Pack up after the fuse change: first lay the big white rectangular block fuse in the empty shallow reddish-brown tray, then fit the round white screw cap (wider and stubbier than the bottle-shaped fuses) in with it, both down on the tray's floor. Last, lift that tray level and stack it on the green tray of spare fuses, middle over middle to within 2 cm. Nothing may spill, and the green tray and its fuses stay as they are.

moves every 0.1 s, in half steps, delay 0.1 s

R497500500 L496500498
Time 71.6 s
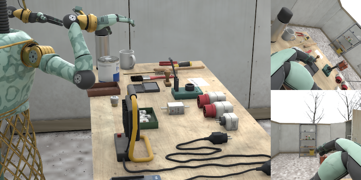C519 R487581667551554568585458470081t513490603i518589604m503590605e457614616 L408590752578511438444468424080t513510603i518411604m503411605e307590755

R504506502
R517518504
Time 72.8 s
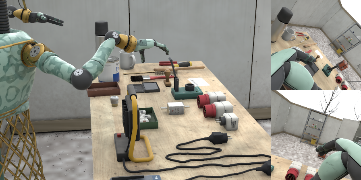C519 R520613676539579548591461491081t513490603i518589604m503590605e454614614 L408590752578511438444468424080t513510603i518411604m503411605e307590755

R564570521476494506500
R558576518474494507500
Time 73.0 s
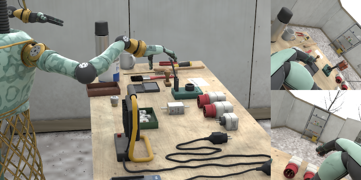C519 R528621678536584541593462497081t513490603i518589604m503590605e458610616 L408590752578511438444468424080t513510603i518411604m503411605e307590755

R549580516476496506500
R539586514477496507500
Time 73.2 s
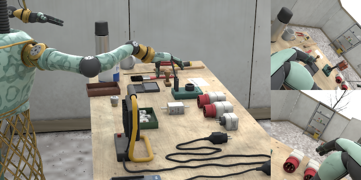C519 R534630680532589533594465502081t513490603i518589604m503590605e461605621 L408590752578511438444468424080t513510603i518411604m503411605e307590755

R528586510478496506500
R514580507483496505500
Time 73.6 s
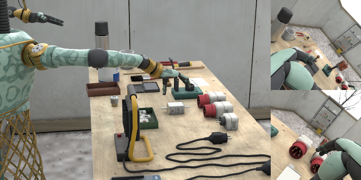C519 R540649682527594520595471510081t513490603i518589604m503590605e467600631 L408590753578511438444468424080t513510603i518411604m503411605e307590755

R496526501
R496508498
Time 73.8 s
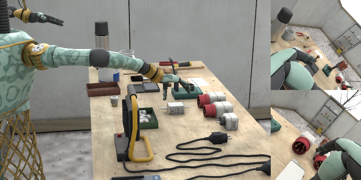C519 R540654682527594519595471511081t513490603i518589604m503590605e467601634 L408590752578511438444468424080t513510603i518411604m503411605e307590755

hold
hold
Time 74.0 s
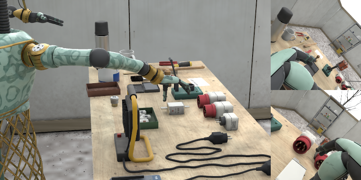C519 R540654682527594519595470511081t513490603i518589604m503590605e468601634 L408590752578511438444468424080t513510603i518411604m503411605e307590755

hold
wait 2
R493496498
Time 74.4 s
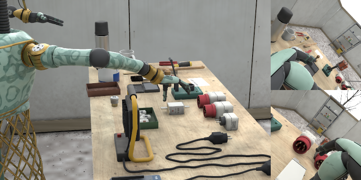C519 R540654682527594519595470511081t513490603i518589604m503590605e468601634 L408590752578511438444468424080t513510603i518411604m503411605e307590755

hold
hold
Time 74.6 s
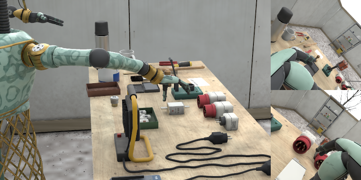C519 R540654681527594519595470511081t513490603i518589604m503590605e468601634 L408590752578511438444468424080t513510603i518411604m503411605e307590755

hold
R497510503t500503501i500497501m500496500
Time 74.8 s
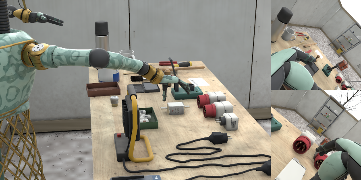C519 R540654681527594519595470511081t513490603i518589604m503590605e467601633 L408590752578511438444468424080t513510603i518411604m503411605e307590755

R498522507498500501500t500510503i500494502
R497534508t500503501i500498501
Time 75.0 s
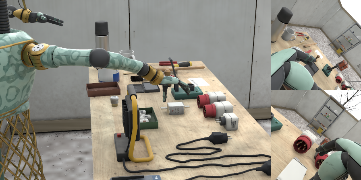C519 R540656682527594519595471511081t513491604i518587605m503588605e468601634 L408590752578511438444468424080t513510603i518411604m503411605e307590755

R497542508t500510502i500492501m500496500
R497542505t500498499i500501500m500499500
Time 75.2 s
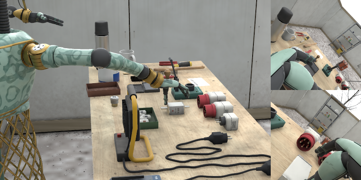C519 R540660683527595519595471511077t513495605i518585606m503586605e469602637 L408590753578511438444468424080t513510603i518411604m503411605e307590755

R496538501m500501500
R494530500
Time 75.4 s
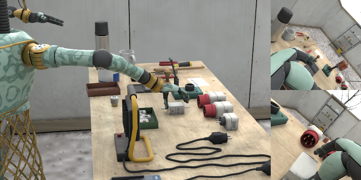C519 R540665684527595519595471511073t513497605i518581607m503584605e469604639 L408590753578511438444468424080t513510603i518411604m503411605e307590755

R494520500m500501500
R496510498
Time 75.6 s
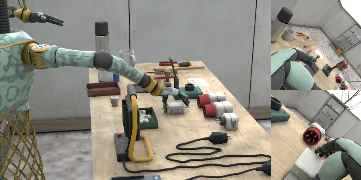C519 R540668684527595519595471511079t513494604i518585606m503586605e470605641 L408590752578511438444468424080t513510603i518411604m503411605e307590755

Rt500499500
hold
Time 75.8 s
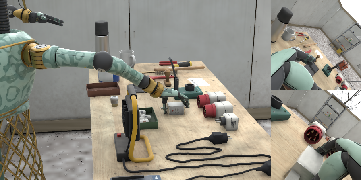C519 R540669684526595519595471511080t512493604i518585606m503586605e470606641 L408590752578511438444468424080t513510603i518411604m503411605e307590755

hold
Rt500507501i500498500m500495500
Ri500498500
Rt500505500i500499499m500495500
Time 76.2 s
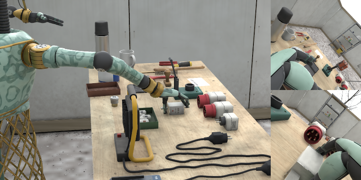C519 R540669684526595519595471511077t513494604i518584606m503585605e470606641 L408590752578511438444468424080t513510603i518411604m503411605e307590755

Rt500503500i500505499m500495500
Rt500503499m500495500
